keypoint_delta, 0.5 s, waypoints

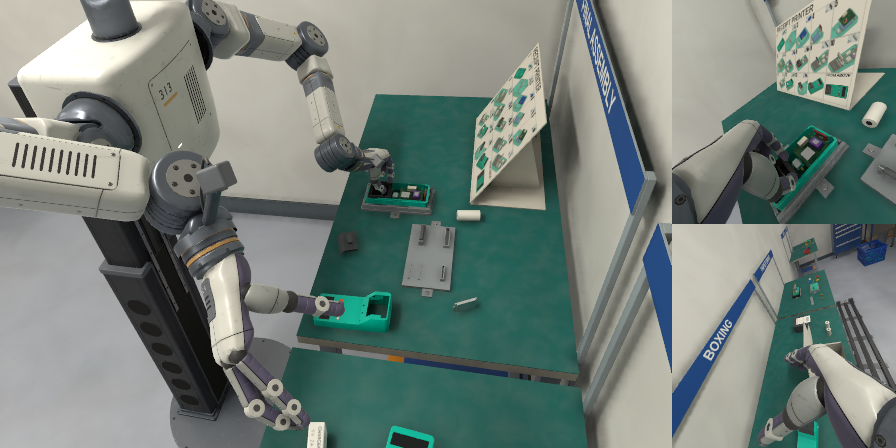R -62 458 299, 81 56 -15, -33 23 -92, 96, tips 15 -12 123, 21 106 124, 4 106 125, -13 107 122, -28 104 102. L 53 876 1096, 27 96 3, -55 18 -82, 11, tips 15 -27 124, 16 -63 125, 6 -43 73, -10 -40 65, -21 -39 59. Camera 961, -6 68 73, 100 9 0

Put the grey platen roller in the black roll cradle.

R500500500 L534500436508498504521493471t500498500i500498500m500500501l500500501
